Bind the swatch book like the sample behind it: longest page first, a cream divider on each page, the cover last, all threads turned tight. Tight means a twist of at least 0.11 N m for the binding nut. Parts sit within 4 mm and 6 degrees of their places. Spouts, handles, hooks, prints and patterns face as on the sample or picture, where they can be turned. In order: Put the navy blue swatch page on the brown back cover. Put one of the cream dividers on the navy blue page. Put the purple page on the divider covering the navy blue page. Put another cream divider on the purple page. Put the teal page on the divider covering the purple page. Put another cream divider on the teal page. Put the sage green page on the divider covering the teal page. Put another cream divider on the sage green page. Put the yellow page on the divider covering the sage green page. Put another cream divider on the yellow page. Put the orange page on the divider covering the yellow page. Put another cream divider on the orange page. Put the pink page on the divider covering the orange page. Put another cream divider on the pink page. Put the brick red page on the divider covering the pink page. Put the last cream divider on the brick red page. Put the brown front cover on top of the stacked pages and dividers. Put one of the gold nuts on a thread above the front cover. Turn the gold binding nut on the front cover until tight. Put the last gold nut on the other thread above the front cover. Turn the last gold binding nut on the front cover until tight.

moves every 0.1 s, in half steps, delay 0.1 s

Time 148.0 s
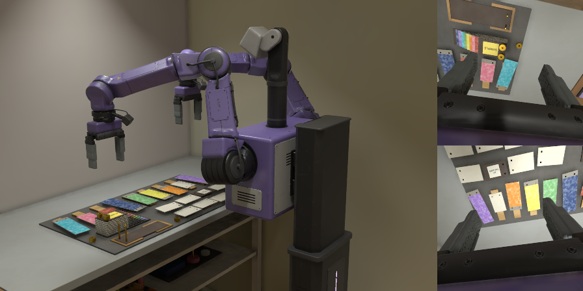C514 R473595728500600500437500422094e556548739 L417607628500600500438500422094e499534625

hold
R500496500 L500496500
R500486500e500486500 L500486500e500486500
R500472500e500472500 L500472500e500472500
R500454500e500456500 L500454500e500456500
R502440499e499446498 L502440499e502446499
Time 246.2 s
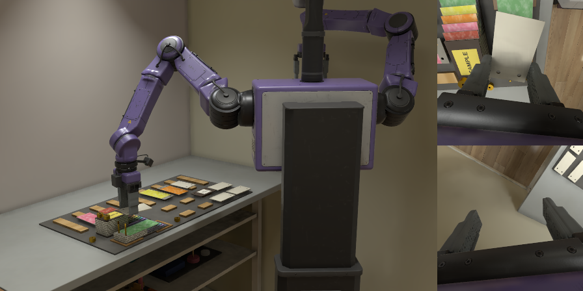C514 R586558733500600501400500500094e647512676 L429648634500600501564500423055e464529676

L491520471500474500500
L496516486
L497512495
L500508500
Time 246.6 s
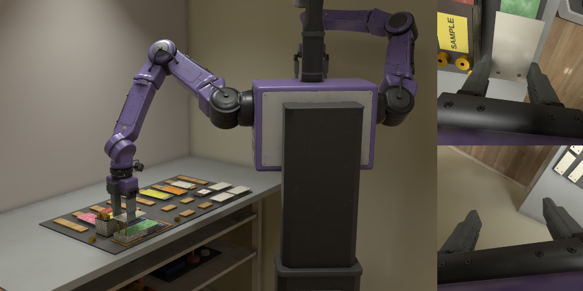C514 R586558733500600501400500500094e647512676 L427651628500600500578500438055e458531672

hold
hold
L500500500
hold
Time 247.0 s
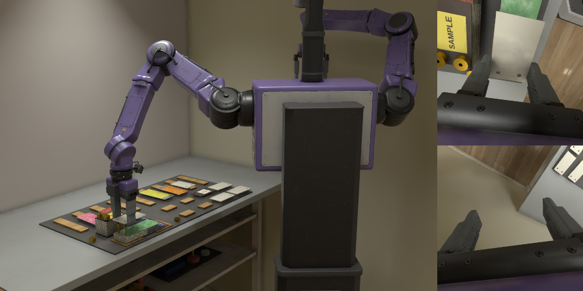C514 R586558733500600501400500500094e647512676 L427652628500600500579500438055e458532672

hold
L500500500
L500504500
L500506500
L500510500
L500510500
L502512499e495512503
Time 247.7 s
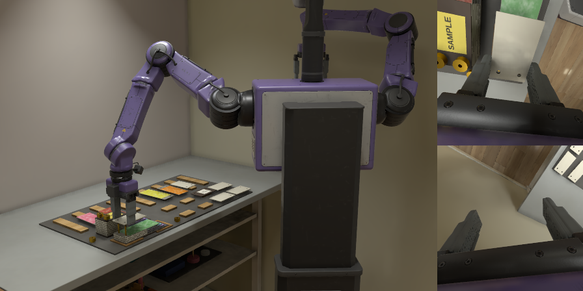C514 R586558733500600501400500500094e647512676 L427653628500600500579500438055e457532671

L502514499
L502514499
L500514500
L500514500
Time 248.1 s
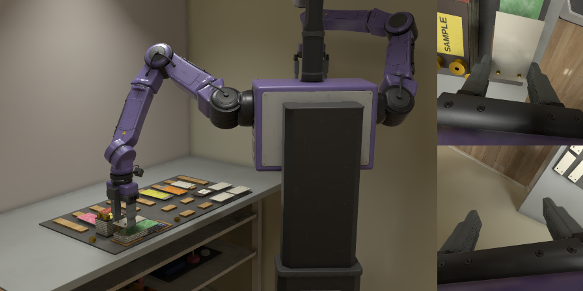C514 R586558733500600501400500500094e647512676 L427655628500600500579500438055e456534671

L500514500
L500514500
L500514500
L500514500
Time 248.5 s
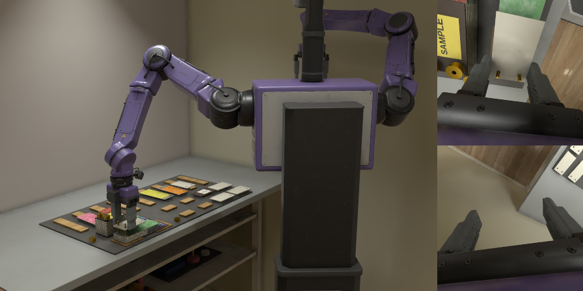C514 R586558733500600501400500500094e647512676 L427657628500600500579500438055e455535671

L500514500
L500514500
L500514500
L500514500
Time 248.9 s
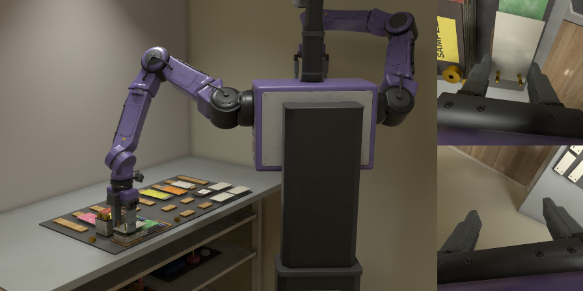C514 R586558733500600501400500500094e647512676 L427659628500600500579500438055e454537670

L500514500
L500514500
L500512500500500500510
L502508499500500500509
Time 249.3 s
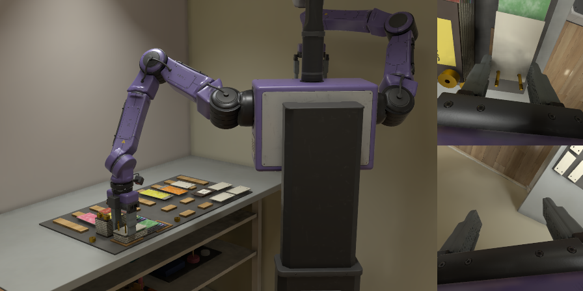C514 R586558733500600501400500500094e647512676 L427661628500600500579500438055e452538669

hold
L500500500
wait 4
L502490499
L502476499
